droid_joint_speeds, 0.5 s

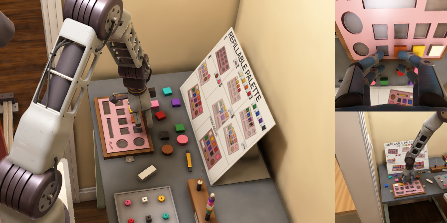R joints -51 41 114 -17 20 -24, 631 391 40, 14 1 -99, 0 100 1, 29, tips 18 -23 147, 18 22 144, -18 23 147, -18 -23 147. Torso joints 416. Base. Camera 373 -773 1401, 19 65 -74, 98 -21 6

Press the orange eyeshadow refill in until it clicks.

[0.00, 0.01, 0.00, 0.00, -0.02, 0.01, 0.75, 0.000, 0.000, 0.000, 0.000, 0.002, 0.004, 0.000, 0.000, 0.000, 0.000, 0.000, 0.000, 0.000, 0.000, 0.000, 0.000]
